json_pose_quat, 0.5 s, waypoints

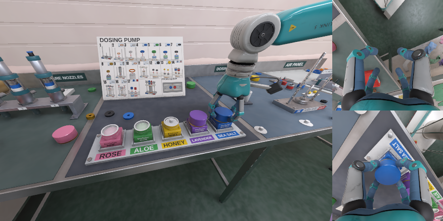R 324 -350 60, 1 -1 -100, 25 97 0, 51, tips 0 -31 123, 32 0 123, 0 33 123, -32 0 123. L 334 291 137, 1 0 -100, -100 1 -1, 59, tips 0 36 123, 36 0 123, 0 -36 123, -36 0 123. Base. Head -29 34. Camera 154 -42 274, 72 -39 -57, -48 -88 0
{"right": {"position": [0.324, -0.350, 0.060], "rotation": [0.004, 0.127, 0.992, -0.003], "gripper": 0.051, "thumb": [0.000, -0.031, 0.123], "index": [0.032, 0.000, 0.123], "middle": [0.000, 0.033, 0.123], "ring": [-0.032, 0.000, 0.123]}, "left": {"position": [0.334, 0.291, 0.137], "rotation": [0.004, -0.705, 0.709, -0.003], "gripper": 0.059, "thumb": [0.000, 0.036, 0.123], "index": [0.036, 0.000, 0.123], "middle": [0.000, -0.036, 0.123], "ring": [-0.036, 0.000, 0.123]}, "base": [0.000, 0.000, 0.000], "head": [-0.499, 0.602]}

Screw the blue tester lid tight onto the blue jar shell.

{"right": {"position": [0.324, -0.349, 0.059], "rotation": [0.003, -0.117, 0.993, -0.002], "gripper": 0.060, "thumb": [0.000, -0.037, 0.123], "index": [0.036, 0.000, 0.123], "middle": [0.000, 0.037, 0.123], "ring": [-0.037, 0.000, 0.123]}, "left": {"position": [0.335, 0.291, 0.137], "gripper": 0.060, "thumb": [0.000, 0.037, 0.123], "middle": [0.000, -0.037, 0.123]}}
